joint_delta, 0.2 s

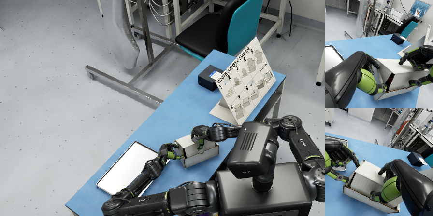R joints 78 2 -93 87 39 -62 82, 488 174 119, 2 23 -97, 94 32 10, 33, tips 15 16 125, 15 84 125, 6 44 74, -10 40 66, -21 39 59. L joints 12 74 -42 111 17 -6 117, 470 261 96, 29 -80 -53, -94 -34 -1, 29, tips 13 -16 124, 15 -76 126, 6 -43 74, -10 -40 66, -21 -39 60. Torso joints 454. Base. Camera -628 259 1593, 68 3 -73, -7 -99 -11

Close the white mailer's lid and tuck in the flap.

R505501491503531497500501t500498500i500497500m500500499r500500500l500500499 L500524506514509502509499t501499500i500500500m500500499r500500500l500500500 B500500500
